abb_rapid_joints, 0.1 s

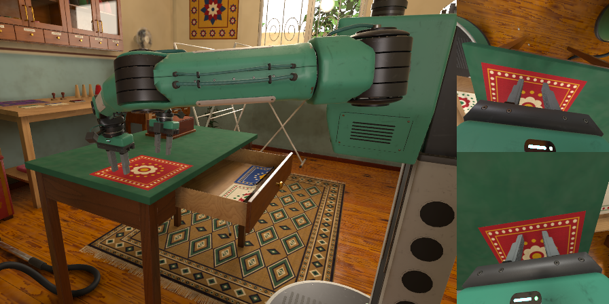R joints 81 8 -92 50 -90 77 -49, 750 -24 826, 0 12 -99, -100 -1 0, 40. L joints 84 26 -100 60 -82 72 -57, 749 197 822, 0 -13 -99, 100 0 0, 40. Torso joints 598. Base. Camera 99 804 1148, 39 -87 -29, -91 -42 4
T_ROB_R: MoveAbsJ [80.8,7.8,-92.2,50.3,-90.0,76.5,-48.5], vmax, fine, tool0;
T_ROB_R: g_MoveTo 39.8;
T_ROB_L: MoveAbsJ [84.5,26.3,-100.4,60.3,-81.7,72.2,-57.2], vmax, fine, tool0;
T_ROB_L: g_MoveTo 39.7;
Set_torso [598.0];
Set_base [0.0,0.0,0.0];

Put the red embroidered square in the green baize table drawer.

T_ROB_R: MoveAbsJ [80.4,7.8,-92.3,50.2,-90.1,76.2,-48.7], vmax, fine, tool0;
T_ROB_L: MoveAbsJ [84.2,26.0,-100.4,60.0,-81.8,72.0,-57.3], vmax, fine, tool0;
